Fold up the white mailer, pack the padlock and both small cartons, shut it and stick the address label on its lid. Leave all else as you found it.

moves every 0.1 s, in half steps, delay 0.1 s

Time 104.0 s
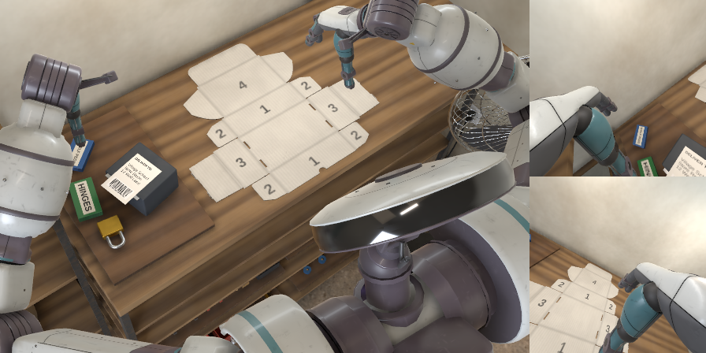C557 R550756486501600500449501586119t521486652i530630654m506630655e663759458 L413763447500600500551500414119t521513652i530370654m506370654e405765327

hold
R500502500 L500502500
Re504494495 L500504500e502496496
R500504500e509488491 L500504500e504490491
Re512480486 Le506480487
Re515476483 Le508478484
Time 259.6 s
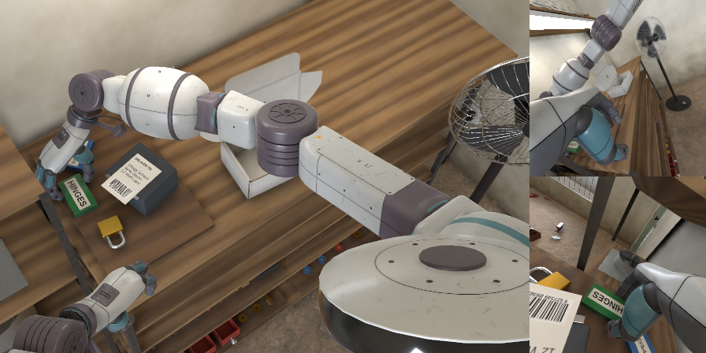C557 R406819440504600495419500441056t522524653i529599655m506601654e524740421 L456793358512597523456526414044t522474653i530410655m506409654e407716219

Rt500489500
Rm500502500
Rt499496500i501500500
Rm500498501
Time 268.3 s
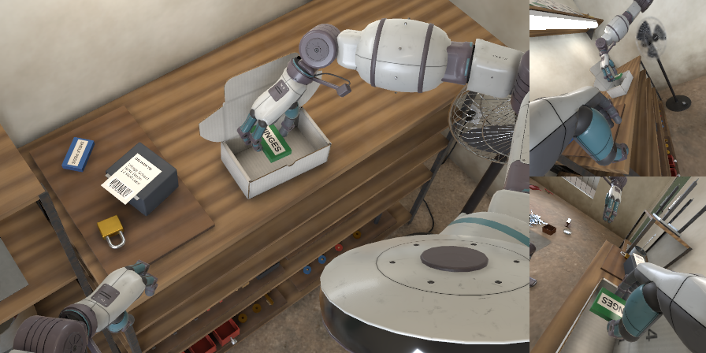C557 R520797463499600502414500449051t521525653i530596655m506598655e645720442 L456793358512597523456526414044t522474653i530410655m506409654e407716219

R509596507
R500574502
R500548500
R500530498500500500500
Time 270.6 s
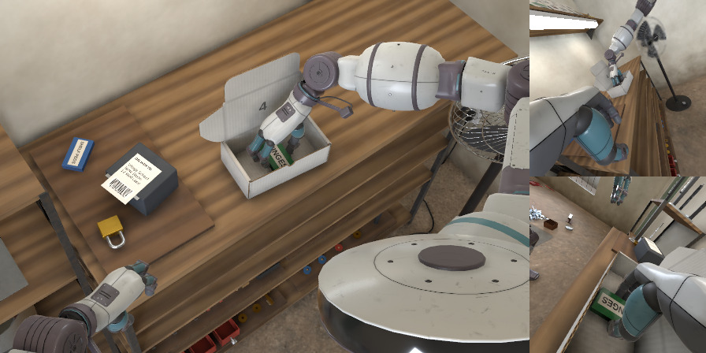C557 R525821468499600501414500450052t522525653i529596655m506597655e642728441 L456793358512597523456526414044t522474653i530410655m506409654e407716219

Ri500501500m500502500
Rt500499500i500501500
Rt500498500i500503500m500503500
Rt500492500i500506500m500506500
Rt500490500i500508500m500507500
Ri500505500m500504500
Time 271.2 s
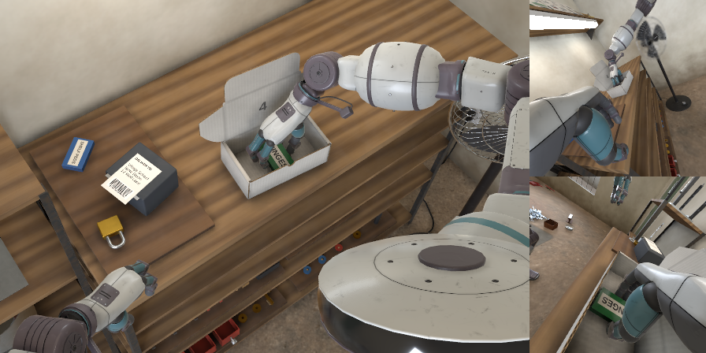C557 R525821468499600501414500450060t521520654i529600655m506602655e642728441 L456793358512597523456526414044t522474653i530410655m506409654e407716219

Ri501501500m500501500
Ri501498500m500498500
hold
hold
R500498500
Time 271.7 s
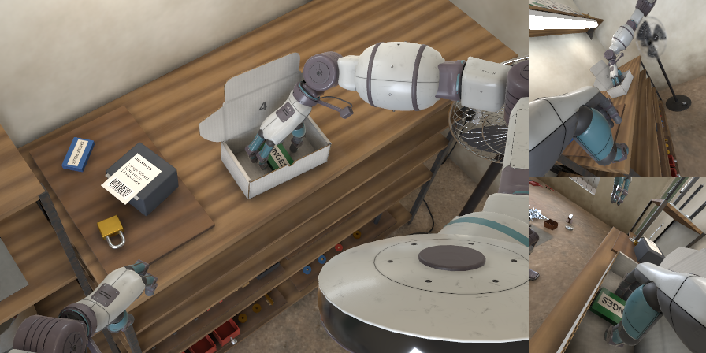C557 R525821468499600501414500450071t521513654i530603655m506604655e642728441 L456793358512597523456526414044t522474653i530410655m506409654e407716219

R500478500
R500450498
R501414490
R500390480
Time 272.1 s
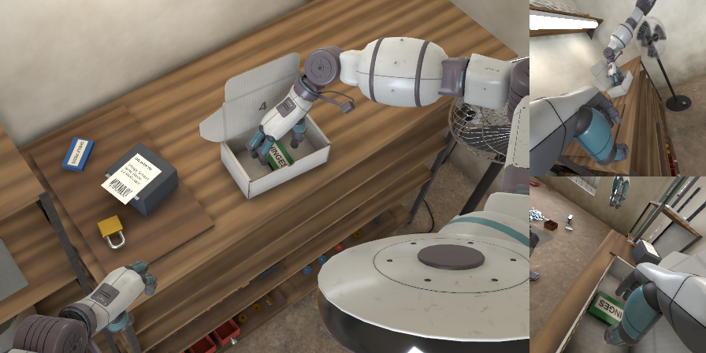C557 R526815467499600502414500450071t521512654i530603655m506604655e644727441 L456793358512597523456526414044t522474653i530410655m506409654e407716219

R490400469e518464498
R473432460500502500500e500476504
R442466449498506498500e474494513
R413480441498510500500e453506520
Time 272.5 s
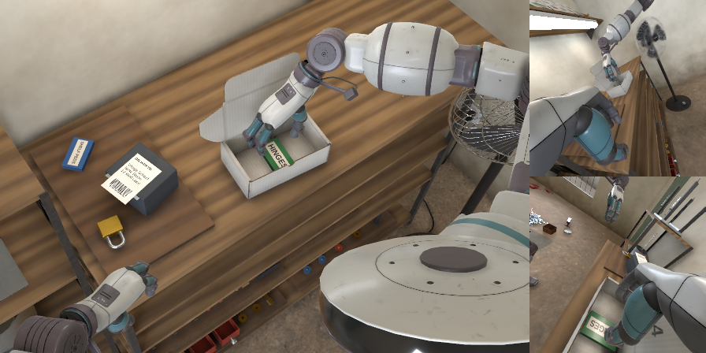C557 R522797460499600502413500451071t521512654i530603655m506604655e647720441 L456793358512597523456526414044t522474653i530410655m506409654e407716219

R393490433498514500500e435512524
R386492428500516500500e426512525
R384490427500518500500e418510524
R386498428500518500500e413512524
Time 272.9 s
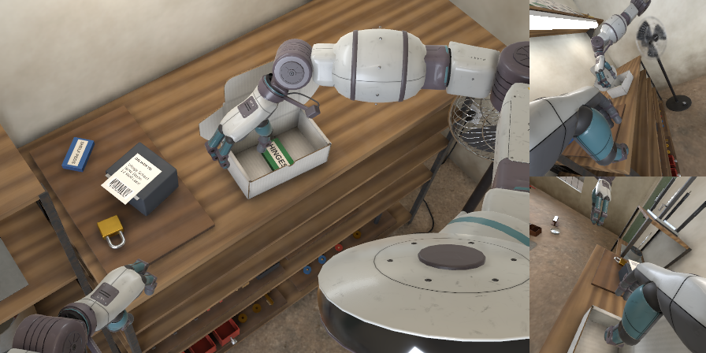C557 R501794447500600501409501459071t521512654i530603655m506604655e635722445 L456793359512597523456526414044t522474653i530410655m506409654e407716219

R386494444500520502500e409512521
R384494464502522502500e405510519
R380496493500526502500e397510516
R373494519500528502500e390508511
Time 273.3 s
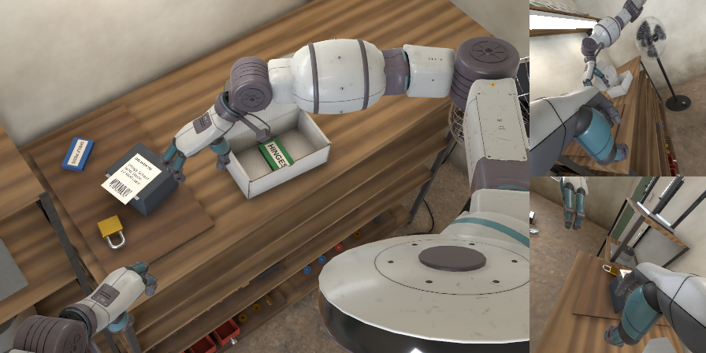C557 R477794436501600501404501473071t521512654i530603655m506604655e616724450 L456794358512597523456526414044t522474653i530410655m506409654e407716220

R372496539500526502500e384508506
R372498543502524502500e383508500
R371500547502524502500e382506494
R371500547502524502500
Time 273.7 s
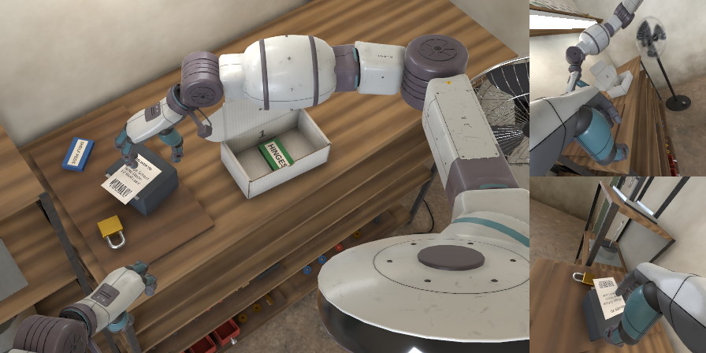C557 R452793443501600500400501491071t521512654i530603655m506604655e593725451 L456793358512597523456526414044t522474653i530410655m506409654e407716219

R373504549502522500500
R375508549502520500500
R377510551504518502500e375504467
R383514550504516502500e378502459
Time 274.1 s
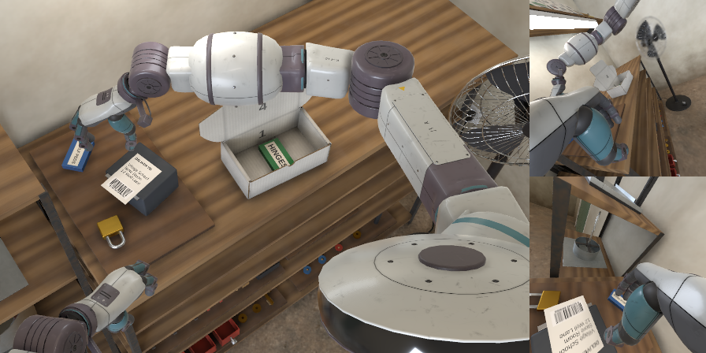C557 R426794452501600499400501506071t521512654i530603655m506604655e567727447 L456793358512597523456526414044t522474653i530410655m506409654e407716219

R398524544504514502500e389508454
R415530536502510502500e403514454
R449526524
R480512514
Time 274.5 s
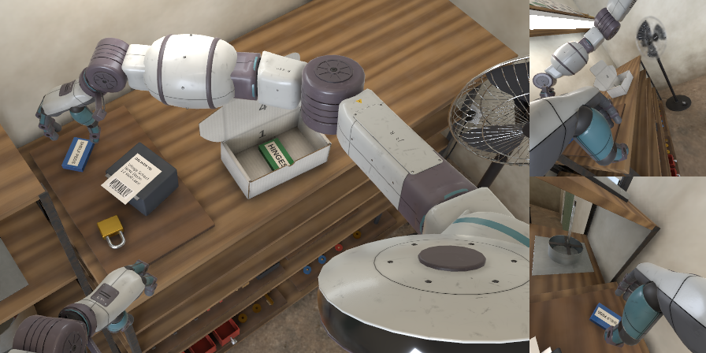C557 R406798460501600499401501514071t521512654i530603655m506604655e544728438 L456794358512597523456526414044t522474653i530410655m506409654e407716219

hold
R504500502
hold
hold
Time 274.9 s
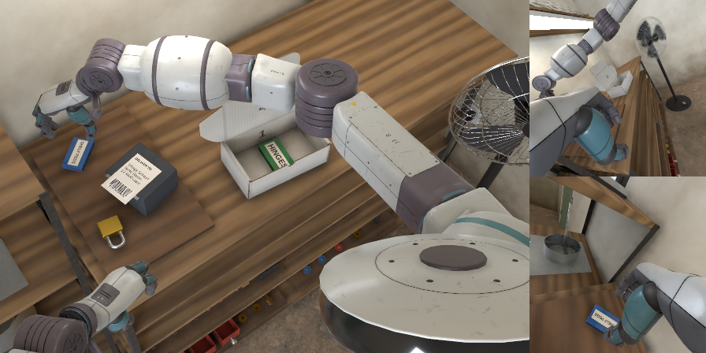C557 R405799461500600500401500514071t521512654i530603655m506604655e541729436 L456793358512597523456526414044t522474653i530410655m506409654e407716219

hold
R496502502
hold
hold
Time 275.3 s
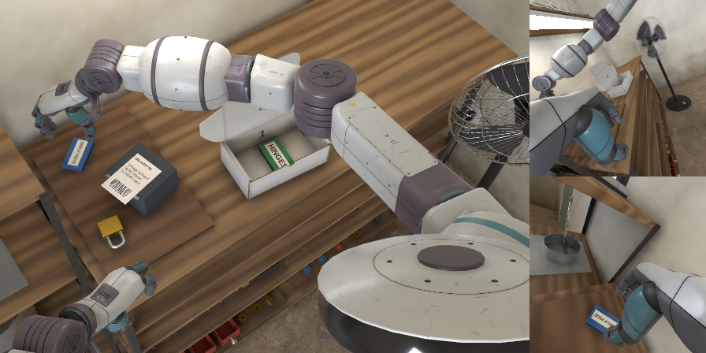C557 R404799461500600500401500514071t521512654i530603655m506604655e541729436 L456793358512597523456526414044t522474653i530410655m506409654e407716219

hold
R500524504504504498500i500501500
R497550506508506499500t500503500i500498500m500499500
R498574504508506499500t500501500i500499500
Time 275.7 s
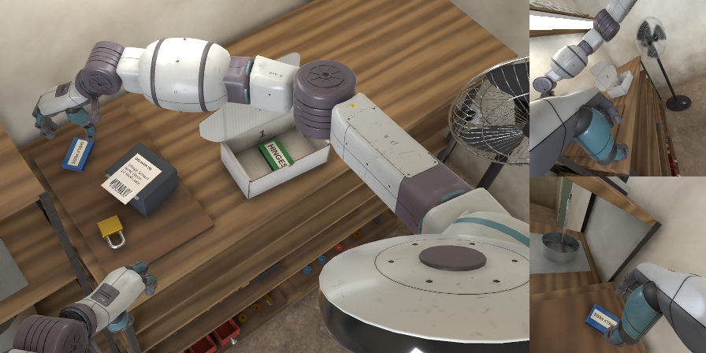C557 R405802462501600502401500516071t521513654i530603655m506604655e540729436 L456793358512597523456526414044t522474653i530410655m506409654e407716219

R498578504t500502500m500499500
R498568502t500500499m500499500
R500556500e490524487
R500534500t500499500
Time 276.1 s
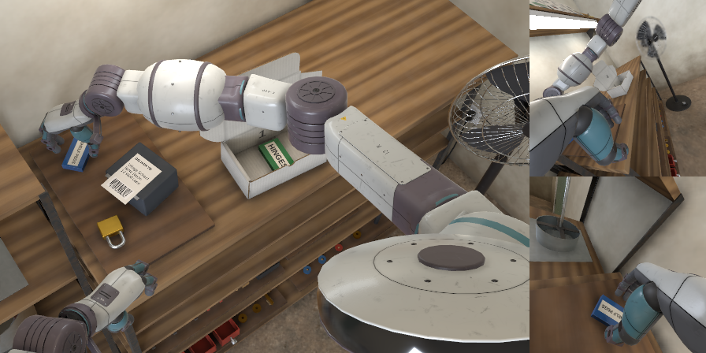C557 R404817462501600504402500518068t521514653i530602655m506603655e538737432 L456793358512597523456526414044t522474653i530410655m506409654e407716219

R502520500
hold
hold
hold
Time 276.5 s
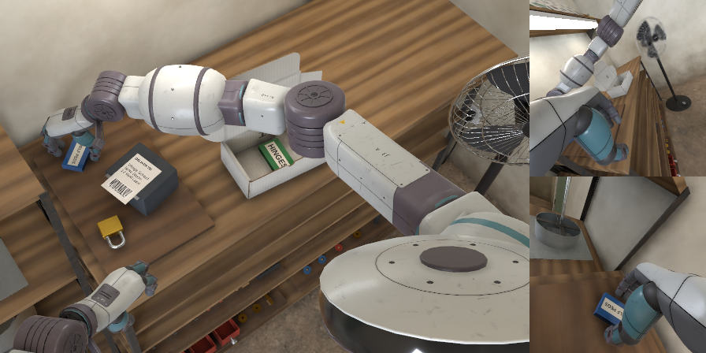C557 R404819462500600504402499518069t521513653i530602655m506602655e537738431 L456793358512597523456526414044t522474653i530410655m506409654e407716219

hold
Rt500504500i500497500m500496500
Rt500505500i500496500m500495500
Rm500495500
Rt500505500m500495500
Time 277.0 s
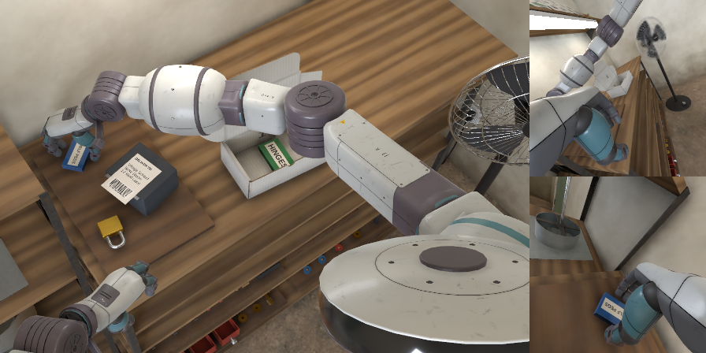C557 R404819462500600504402499518066t521514653i530602655m506598655e537739431 L456793358512597523456526414044t522474653i530410655m506409654e407716219

Rm500495500
Rt500505500i500495500m500495500
Rm500495500
Rt500505500m500495500
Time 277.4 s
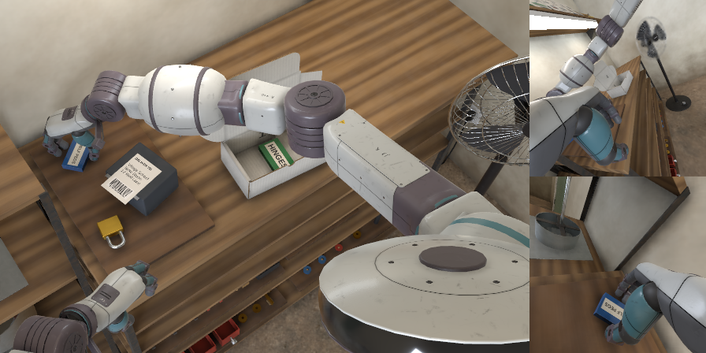C557 R404819462500600504402499518061t521516653i530602655m506592655e537739431 L456793358512597523456526414044t522474653i530410655m506409654e407716219

Rm500495500
Rt500505500m500495500
Rm500495500
Rt500505500i501500500m500498500
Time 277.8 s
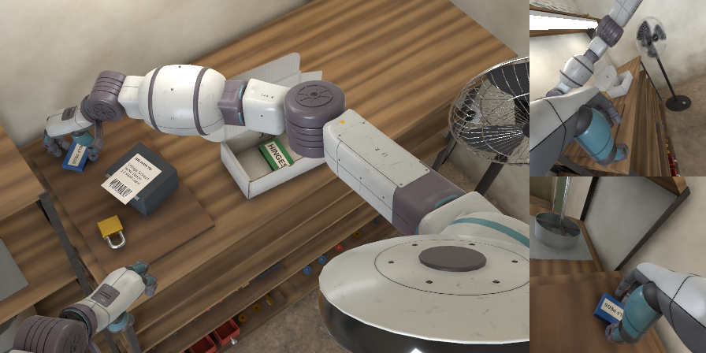C557 R404819462500600504402499518056t521517654i529601655m506586655e537738431 L456793358512597523456526414044t522474653i530410655m506409654e407716219

Rt501502500i500499500
Rt501506499i500497499m500499499
Rt501509499i500494500m500497499
Rt501511499i500493500m500496499
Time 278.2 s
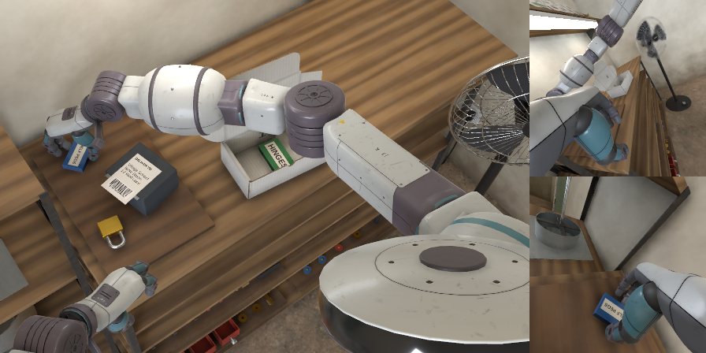C557 R404820462500600504402499518055t521518653i530602654m506585655e537738431 L456793358512597523456526414044t522474653i530410655m506409654e407716219

R500506500
R502506500t500509499i500493499m500494498
Rt500509499i500493499m500493498
R502504500
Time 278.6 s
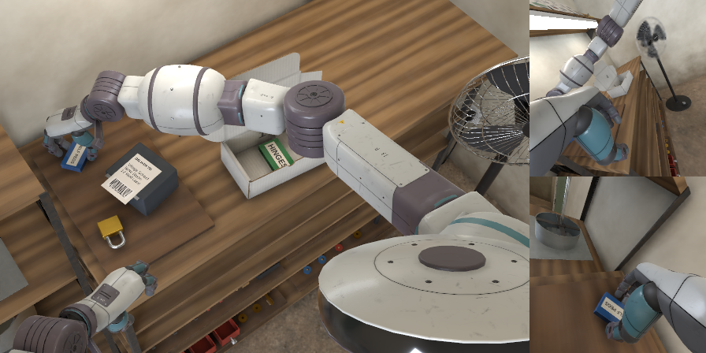C557 R404820462500600504402499518050t522521653i529596654m506586655e537738431 L456793358512597523456526414044t522474653i530410655m506409654e407716219

Rt499510499i500499500m500492498
R502502500
hold
R502500500
Rt499508499i500498500m501492498
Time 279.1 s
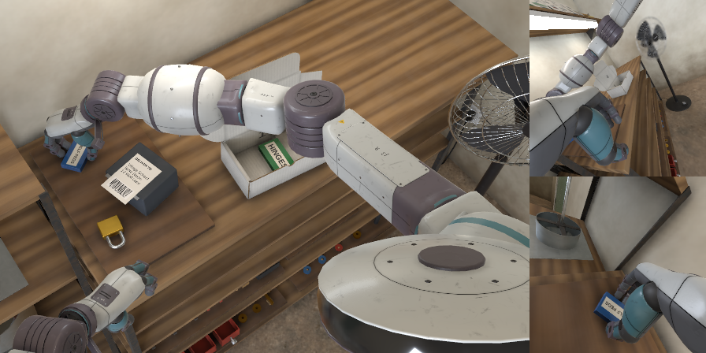C557 R404819462501600504402500517048t522522653i529594654m505586655e537738431 L456793358512597523456526414044t522474653i530410655m506409654e407716219

R500498500
hold
hold
hold
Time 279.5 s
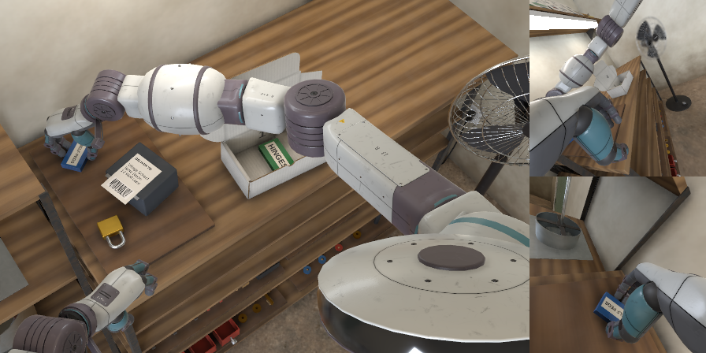C557 R404819462501600504402500518047t522522653i529592654m506586655e537738431 L456793358512597523456526414044t522474653i530410655m506409654e407716219

hold
hold
R502500500t498508499
R502500498
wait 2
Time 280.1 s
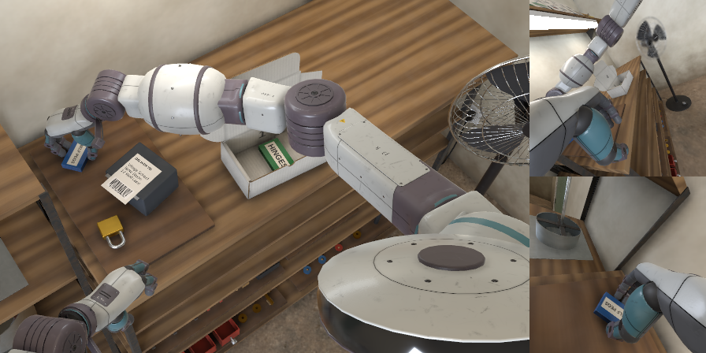C557 R404819462501600504402500518047t522522653i529592654m506586655e538738432 L456793358512597523456526414044t522474653i530410655m506409654e407716219

hold
R500484500
R500464500
R500444500
R502442498
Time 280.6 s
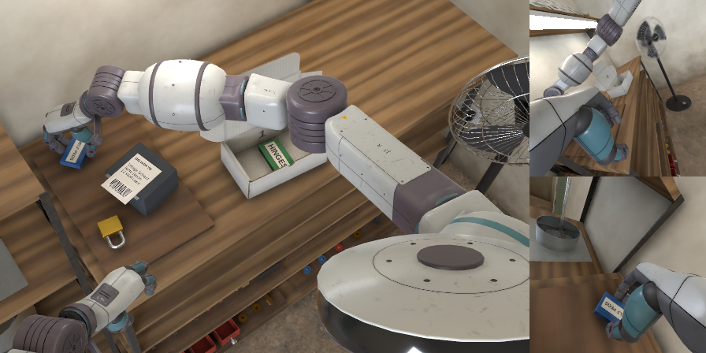C557 R404814462500600504402500518047t522522653i529592654m506586655e538737433 L456793358512597523456526414044t522474653i530410655m506409654e407716219

R502460500
hold
R500502500
Rt497508499m501491497
